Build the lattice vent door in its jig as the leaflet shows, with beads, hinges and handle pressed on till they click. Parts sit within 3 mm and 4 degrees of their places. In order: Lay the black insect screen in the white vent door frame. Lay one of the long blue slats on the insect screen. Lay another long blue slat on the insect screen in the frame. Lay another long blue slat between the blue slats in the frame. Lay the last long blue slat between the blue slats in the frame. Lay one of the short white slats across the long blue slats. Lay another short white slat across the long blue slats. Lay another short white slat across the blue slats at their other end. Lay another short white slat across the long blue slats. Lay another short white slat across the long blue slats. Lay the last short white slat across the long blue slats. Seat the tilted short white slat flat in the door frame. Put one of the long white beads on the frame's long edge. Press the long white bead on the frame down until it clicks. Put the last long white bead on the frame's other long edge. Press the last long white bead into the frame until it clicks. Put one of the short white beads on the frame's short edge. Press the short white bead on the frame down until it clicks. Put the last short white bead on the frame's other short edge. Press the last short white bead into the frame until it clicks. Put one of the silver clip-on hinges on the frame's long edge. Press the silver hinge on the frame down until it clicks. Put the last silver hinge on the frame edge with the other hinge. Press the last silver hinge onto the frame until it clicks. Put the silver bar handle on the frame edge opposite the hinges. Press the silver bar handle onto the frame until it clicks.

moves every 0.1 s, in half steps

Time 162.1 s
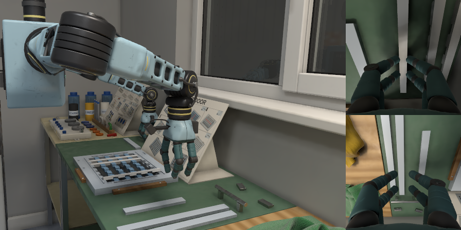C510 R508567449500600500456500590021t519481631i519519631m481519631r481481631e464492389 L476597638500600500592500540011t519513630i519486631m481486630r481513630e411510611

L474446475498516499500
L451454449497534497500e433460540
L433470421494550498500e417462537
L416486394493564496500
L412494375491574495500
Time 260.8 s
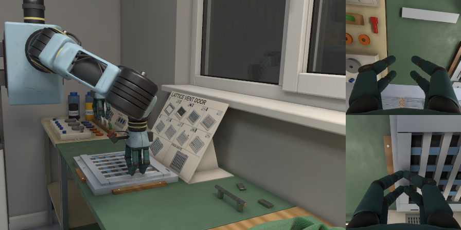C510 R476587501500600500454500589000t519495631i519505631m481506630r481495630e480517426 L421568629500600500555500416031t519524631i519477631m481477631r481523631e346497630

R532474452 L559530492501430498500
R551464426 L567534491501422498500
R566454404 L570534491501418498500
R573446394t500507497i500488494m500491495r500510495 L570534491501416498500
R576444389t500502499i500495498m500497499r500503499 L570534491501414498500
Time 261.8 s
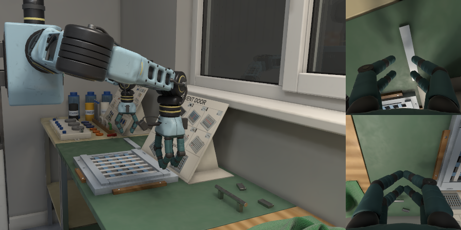C510 R502568465500600501454499589000t519494631i519506631m481507630r481494630e461496403 L452584626499600500597501525031t519524631i519476631m481476631r481524631e380503634

R510490482t500502499i500495498 L534516497500460497500
Ri500496498 L520510498500474497500
L508506499
R497500500 L501504498501494498500
L498504499
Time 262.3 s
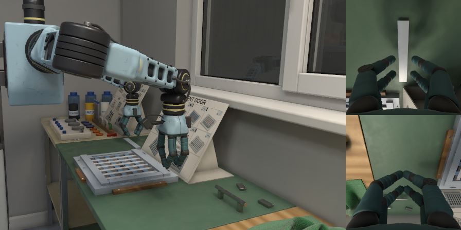C510 R504567463500600500454500589000t519493631i519506631m481507630r481494630e460495402 L457587626500600500590500544031t519524631i519476631m481476631r481524631e385505633

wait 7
Rt500502499
R499498502 L497500500
L496500502
hold
R497500500
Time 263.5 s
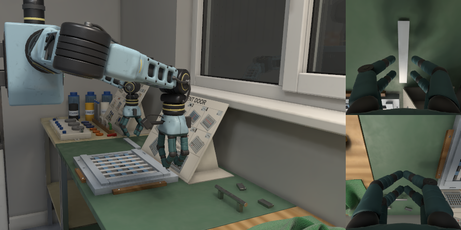C510 R504567463500600500454500589000t519493631i519506631m481507630r481494630e460495402 L456587626500600500590500544031t519524631i519476631m481476631r481524631e385505633

Ri500497498m500497499
Rr500503499
L500502500
L498516499
L498532499
L497544500
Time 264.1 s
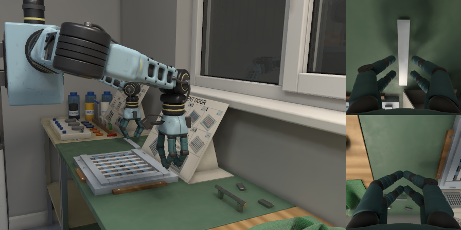C510 R504567463500600500454500589000t519493631i519506630m481508630r481494631e460495402 L457591626500600500590500544031t519524631i519476631m481476631r481524631e386506633

L497544500
L497536500
L498526499
L498514499
hold
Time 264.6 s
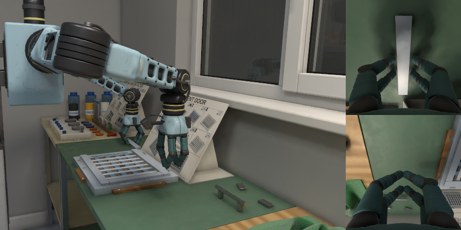C510 R504567463500600500454500589000t519493631i519506630m481508630r481494631e460495402 L457597626500600500590500544031t519524631i519476631m481476631r481523631e388509632

L497502500
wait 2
Lt500496500i500504500m500504500r500496500
hold
Lt500496500
Lt500496500i500504500m500504500r500496500
Rr500504498 Lt500496500i500504500m500504500r500496500
Lt500501500i500499500m500499500r500499500
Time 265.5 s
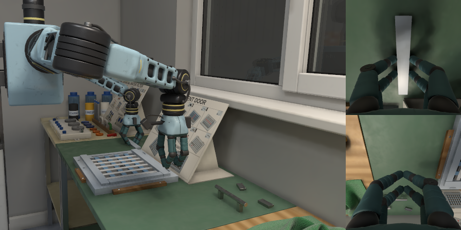C510 R504567463500600500454500589000t519493631i519506630m481508630r481494630e460495402 L456597626500600500590500544023t519519631i519480631m481480631r481520631e388509632

Lt500497499i500506498m500506498r500495498
Lt500493497i500512496m500512496r500489496
Lt500489496i500517494m500517494r500484494
R497498500 Li500515495
Lt500491497m500515495
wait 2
L497488500
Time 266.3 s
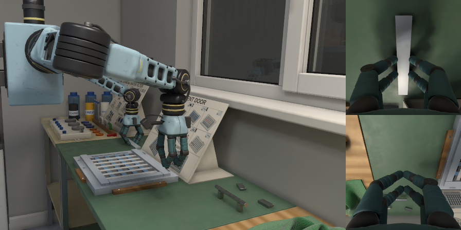C510 R504567463500600500454500589000t519493631i519506630m481508630r481495630e460495402 L456598626500600500590500544021t519518630i519481630m481481630r481518630e388510632

L498474499500502500500
L496454489500508500500
L492446475500518500500
L487452450501536498500
L479468428500554500500
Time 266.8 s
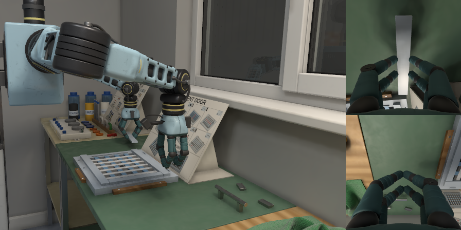C510 R504567463500600500454500589000t519493631i519506630m481508630r481495630e460495402 L455589622500600500594499534021t519518630i519481630m481481630r481518630e385506633

L476484407500570500500
L473494395500578500500e508492499
L471498388500582500500
L471498385500584500500
L470498386500586500500
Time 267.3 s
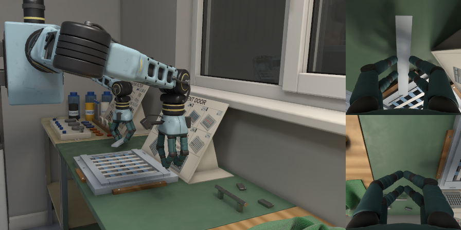C510 R504567463500600500454500589000t519493631i519506630m481508630r481495630e460495402 L450587599501600501597499475021t519518630i519481630m481481630r481518630e387505633

L470498386500584500500
L471498388500584500500
Rr500503499 L471498390502580501500
L474498406502570501500
L480500424500556500500
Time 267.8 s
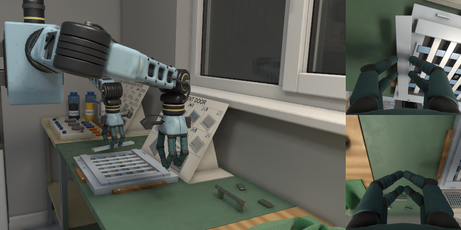C510 R504567463500600500454500589000t519493631i519506630m481508630r481494630e460495402 L444586572502600502559501419021t519518630i519481630m481481630r481518630e397507629

L484506448500540500500
L488514467498526499500
L493514484e515502492
L497510495
L497504500500500500500
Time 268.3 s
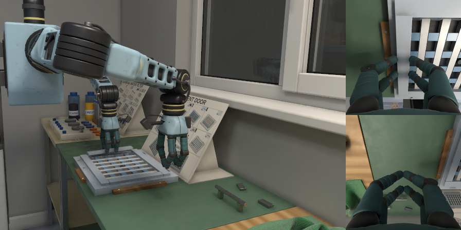C510 R504567463500600500454500589000t519493631i519506630m481508630r481494630e460495402 L442589566502600501545500411021t519518630i519481630m481481630r481518630e402509626

hold
L497500500
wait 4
Rr500504498 L500502500
L500506500
L500510500
L497508503
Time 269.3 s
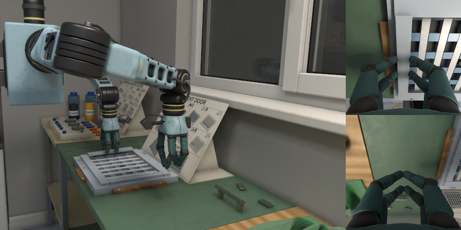C510 R504567463500600500454500589000t519493631i519506630m481508630r481495630e460495402 L443590566502600502546500411021t519518630i519481630m481481630r481518630e403509626

L496504505
L495502506
L495500506
Ri500496499 L495502503
L497502500499500502500
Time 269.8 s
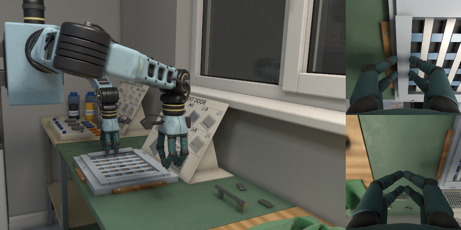C510 R504567463500600500454500589000t519493631i519506630m481508630r481495630e460495402 L442591567502600502546500411021t519518630i519481630m481481630r481518630e402509626

L500504497497500503500
Ri500496498 L501504498497500503500
L500504500497500503500
hold
hold
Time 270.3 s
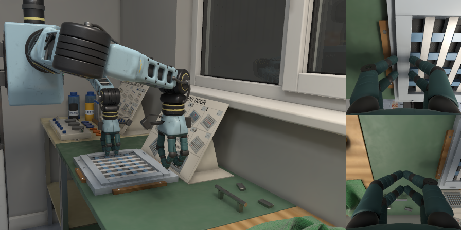C510 R504567463500600500454500589000t519493631i519506630m481508630r481495630e460495402 L442592567500600500546500411021t519518630i519481630m481481630r481518630e402510626

hold
Lt500495499i500509497m500509497r500491497
Lt500499500i500502500m500502500r500498500
Lt500502500i500498500m500498500r500502500
Lt500502500i500497500m500497500r500503500
hold
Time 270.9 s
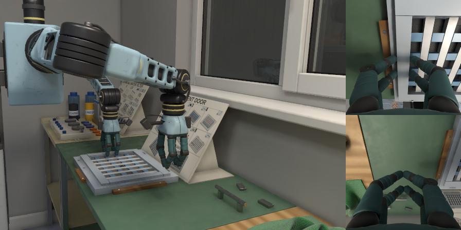C510 R504567463500600500454500589000t519493631i519506630m481508630r481495630e460495402 L442592567500600500546500411026t519521630i519479631m481479631r481521631e402510626

hold
L497496500t500499500i500502500m500503500r500498500
Rr500503499 L497486500t500494498i500510497m500511497r500490497
L497480500t500496501i500504501m500504501r500496501
L497484500i500503501m500499501r500497501
L499492502t500498501i500501501r500499501
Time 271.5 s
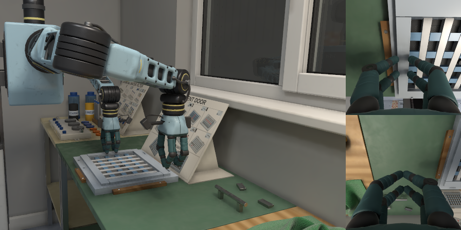C510 R504567463500600500454500589000t519493631i519506630m481508630r481494630e460495402 L442589566500600500545500411018t519517631i519483631m481483631r481516631e402509626

Lt500496500i500504500r500496500
Lt500495500i500505500m500498500r500496500
Rt500501499 Lt500495500r500496500
Lt500495500i500504500r500496500
Lt500495500i500504500r500496500
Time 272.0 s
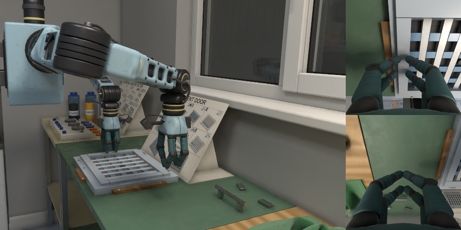C510 R504567463500600500454500589000t519493630i519506630m481508630r481494630e460495402 L442589567500600500546500411006t519511631i519488631m481480631r481512631e402509626

Rt500502499 Lt500495500i500505500r500496500
Lt500495500i500504500r500496500
Li500505500r500496500
Ri500497499 Lr500496500
L497502500t500496498i500506497m500506498r500496498
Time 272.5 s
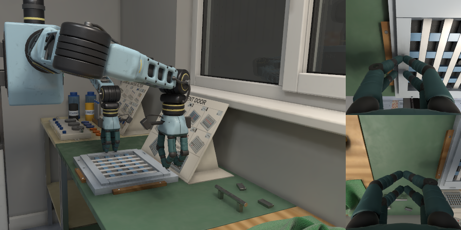C510 R504567463500600500454500589000t519493630i519506630m481508630r481494630e460495402 L442589567500600500546500411000t519506632i519492632m481480631r481506631e402509626

L497508500i500506497m500507498r500496498
Rr500504498 L497512500t500495498
L497514500
L497518500t500493497i500511495m500507498r500495497
L499522502t500489495i500518492m500513495r500488494
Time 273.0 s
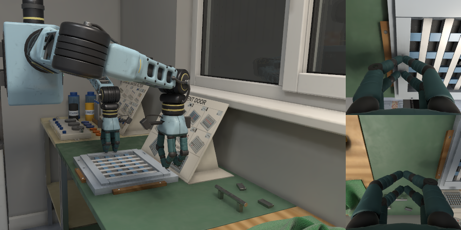C510 R504567463500600500454500589000t519493630i519506630m481508630r481495630e460495402 L442590566501600500546500411000t519504631i519492631m481486629r481503629e402509626

L497522503t500487494i500520490m500514494r500487493
hold
hold
L497506503
R502498504r500503499 L497494503
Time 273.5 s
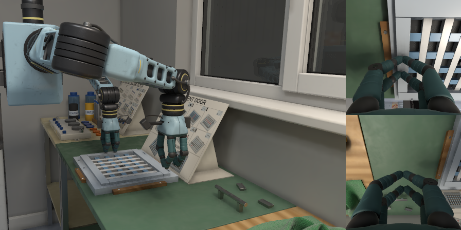C510 R504567463500600500454500589000t519493630i519506630m481508630r481495630e460495402 L442590566501600500546500411000t518504630i519493630m481489629r481500628e402509626

R512500510500502497500t500494501i500505500m500504500r500495500 L497484503
R524502518501506493500t500480502i500520502m500518502r500481502 L497478503
R549510535501512483500t500473501i500530501m500526501r500472501 L491478514i500520490
R576518553502516476500t500477500m500523500r500475500 L484482528
R599524569504520470500t500488499e566540555 L474478562
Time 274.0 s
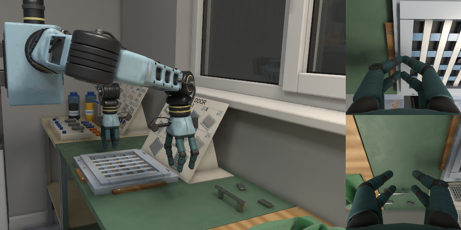C510 R513569468508600501459503591045t519468632i519530632m481529632r481472632e466499406 L441586569500600500546500411000t519503631i519493631m481489629r481500628e399507628

R614528579505524465500i500506499r500493499e568542565 L463472594
R619530586509526461500e566542573 L451462621
R619534586510526459500t500501500e561546580 L446458634t500491495i500516492m500509496r500492496
R614536585512526461500i500499500e555548584 L442454642t500498499i500506498m500498501r500502501
R610538584512524461500e546546585 L444454643t500499499i500504498m500497501r500503501
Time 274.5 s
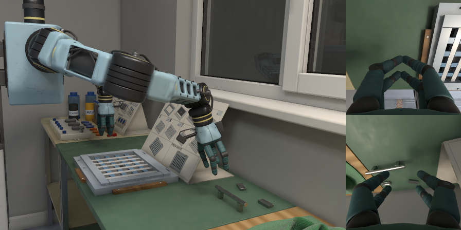C510 R540577487534594503479505598055t519465631i519536631m481535631r481465631e480509423 L431578595501600499546499411000t519504631i519493631m481488629r481501628e370499635

R595538574513520466500r500501500 L444454643
R574534561510516472500t500501500i500499500m500499500 L446456637i500504498
R549526541508512478500 L450462620
R529516527 L458468598
R515510513503504490500 L471478569t500498499
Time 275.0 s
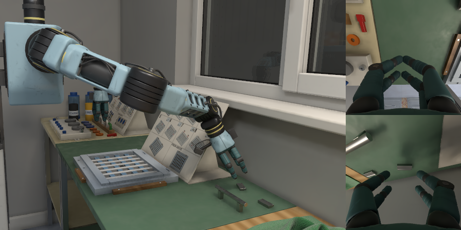C510 R556584500551586503492501600053t519466631i519535631m481534631r481466631e486516437 L420569624501600499545499411000t519505631i519492631m481486630r481503629e345497630

R509508505 L481484544i500504498m500501500
L492492522
R501504498 Lr500499500
hold
hold
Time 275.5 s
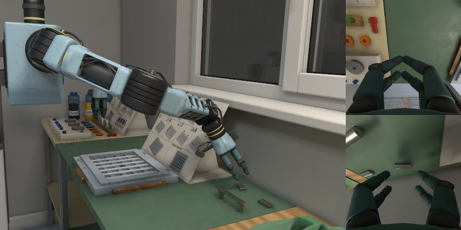C510 R558585501553585504493500600053t519466631i519535631m481534631r481466631e486517438 L418567630500600499546499411000t519505631i519493631m481487630r481503629e343497629

hold
hold
Li500503498
hold
Lt500498499
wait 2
R510514498
R520530498
R527542499
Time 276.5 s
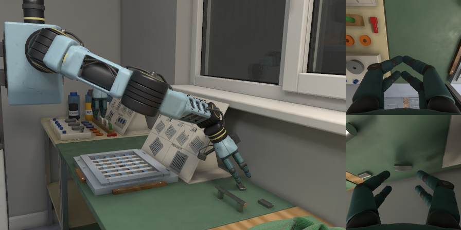C510 R560589501553585504493500600053t519466631i519535631m481534631r481466631e486518440 L418567630500600500546500411000t519505631i519492630m481487630r481502629e343497629

R527542499
R523536501
R516526500
R508514499
hold
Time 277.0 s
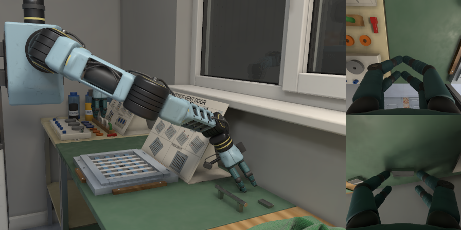C510 R564595501553585504493500600053t519466631i519535631m481534631r481466631e487522446 L418567630500600500546500411000t519505631i519492630m481487630r481502629e343497629

R498502499
hold
Ri500499500
Rt500505500i500495500m500495500r500505500
hold
Rt500505500m500495500r500505500
Rt500505500i500495500m500495500r500505500
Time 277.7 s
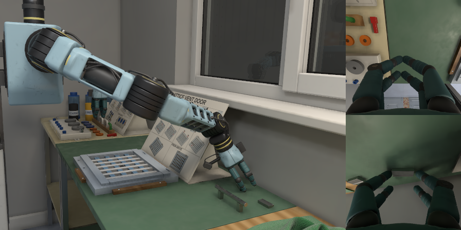C510 R564595501553585504493500600047t519469631i519533631m481531631r481469631e487522446 L418567630500600500546500411000t519505631i519492630m481487630r481502629e343497629

Rt500505500i500495500m500495500r500505500
Rt500505500i500495500m500495500r500505500
Rt500505500i500495500m500495500r500505500
Rt500500499i500499500m500495500r500505500
Rm500495500r500505500
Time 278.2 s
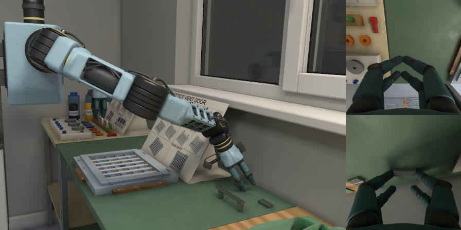C510 R564595501553585504493500600041t518474631i519531631m481524631r481476631e487522446 L418567630500600500546500411000t519505631i519492630m481487630r481502629e343497629

Rt500499500m500495500r500505500
Rm500495500r500505500
Rm500495500r500505500
Rm500495500r500505500 Lt500499499
Rm500495500r500505500
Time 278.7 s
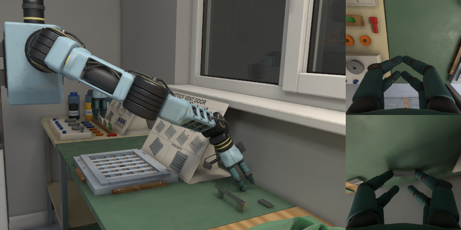C510 R564595501553585504493500600042t518472631i519531631m481516631r481484631e487522446 L418567630500600500546500411000t519505631i519492630m481487630r481502629e343497629

Rm500495500r500505500
Rm500495500r500505500
Rm500495500r500505500
Rm500495500r500505500 Lt500501501i500500501m500502501r500502502
Rm500495500r500505500
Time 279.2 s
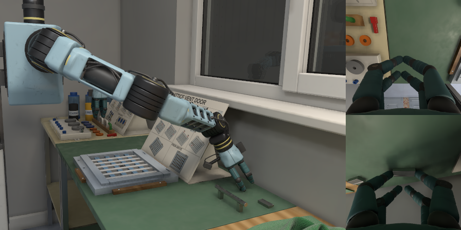C510 R564595501553585504493500600042t518472631i519531631m481509631r481491631e487522446 L418567630500600500546500411000t519506630i519492630m481487630r481503629e343497629

Rm500495500r500505500 Lm500502501
Rt500503499i500496499m500497498r500503498 Li500502500m500503501
Rt500505499i500492499m500495497r500505497 Lt500499500m500504501
Lt500501500i500499500m500504500
Rt500505499i500492499m500495498r500505498 Lm500506500r500499500
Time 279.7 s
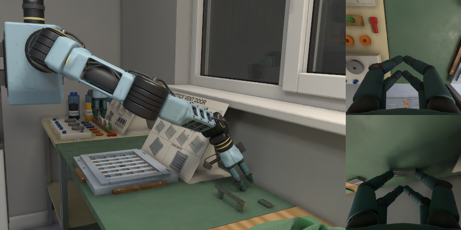C510 R564595501553585504493500600040t518474631i519530631m481506630r481494630e487522446 L418567630500600500546500411000t519507631i519492631m481491632r481505631e343497629

Lt500498498i500503498m500505498r500496498
Lt500492496i500511494m500511494r500488494
Lt500488494i500518491m500517490r500481490
Lt500491496i500515493m500515492r500484492
R497500497 Lt500498500i500504499m500504498r500495498
R490488497 Lt500499500i500502499m500503498r500497498
R481474495 Lm500503498
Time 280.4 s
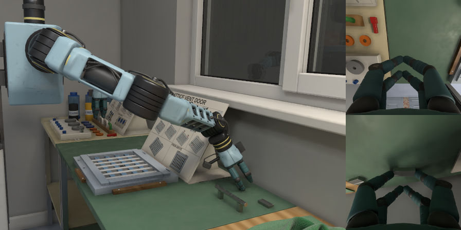C510 R563594501553585504493500600040t518474631i519530631m481506630r481494630e486521445 L418567630500600500546500411000t519506631i519493630m481492631r481504631e343497629

R462454486500498500500t500503499i500493499m500496498r500504498 Lt500499499m500503498r500497498
R441442477502494501500t500504500m500495498
R410434461500490503500i500492499r500505498 L497498497
R383434447500486503500
R366452446502482504500e447446391
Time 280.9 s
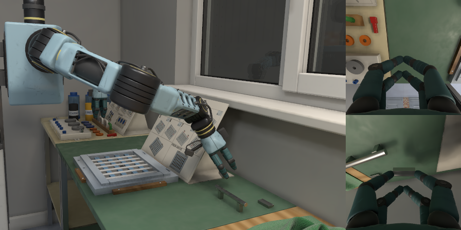C510 R545581494553585508486500599040t518474631i519529631m481506630r481494630e482515428 L418567630500600500546500411000t519506630i519493630m481491630r481504630e343497629

R360472456502480504500
R361490486502478504500
R365496518502478504500
R377500557503478503500
R393500585503480503500t500504499i500495499m500493498r500507498
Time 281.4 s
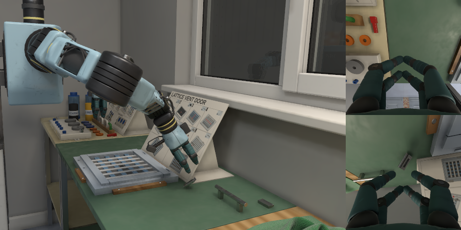C510 R516579496549585518470497595029t518478631i519523630m481506630r481494630e473508414 L418567630500600500546500411000t519506630i519493630m481491630r481504630e343497629

R415502606504480501500t500503499i500496499
R438502597503482503500t500504501i500497501m500498501r500502501
R466500560t500503501m500498500
Rt500503501i500498501
Rt500505500i500496500r500503499 Lt500498500
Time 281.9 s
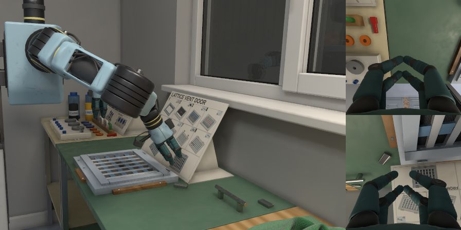C510 R505579511546585523461496592022t518482631i519520631m481507632r481493632e478516423 L418567630500600500546500411000t519506630i519493630m481491630r481504630e343497629

Rt500505500i500495500
Rt500506500 Lt500498499
Rt500505500i500496500
Rt500505500i500496500 Lt500498499
R500500497497498500500t500493500i500503500m500512499r500488499
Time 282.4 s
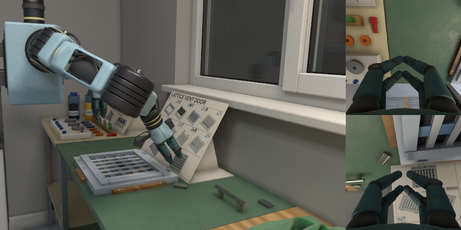C510 R505579511546586524461496592007t518490631i519513631m481507632r481493632e478516423 L418567630500600500546500411000t519506630i519493630m481491630r481504630e343497629

R499500494492494504500t500480500i500516500m500524499r500476499
R503504487484486507500t500477499i500520500m500526499r500474499
R508508478469472516500t500484499
R511510468457458524500t500492500i500509500
R514514462448446535500
